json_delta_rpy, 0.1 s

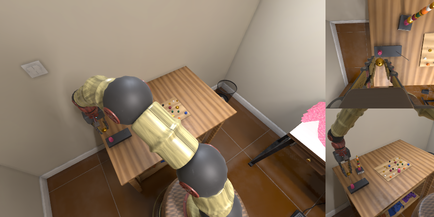R 519 451 200, 0 0 -100, 38 -93 0, 28. Base. Camera 49 184 977, 57 -11 -81, -18 -98 1

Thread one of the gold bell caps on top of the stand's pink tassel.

{"arm": {"position": {"x": 0.3, "y": 0.3, "z": -1.9}, "grip": 0.14}}
